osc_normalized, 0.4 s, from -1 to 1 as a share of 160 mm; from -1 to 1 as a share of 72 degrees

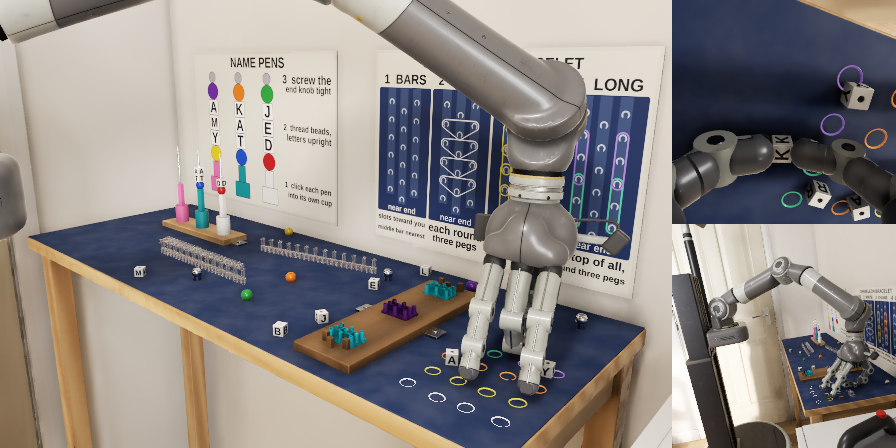R 508 -494 7, -11 -1 -99, -98 -14 11, 10, tips 0 -19 157, 30 113 166, 0 15 160, -30 114 165. Base. Camera -156 -706 336, 78 57 -26, 59 -81 0

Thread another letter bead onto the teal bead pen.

[0.008, -0.005, 0.036, 0.000, 0.000, -0.010, 1.00, 0.000, 0.000, 0.000, 0.000, -0.024, 0.011, 0.000, 0.000, 0.000, 0.000, -0.030, 0.018, 0.000, 0.000, 0.000]
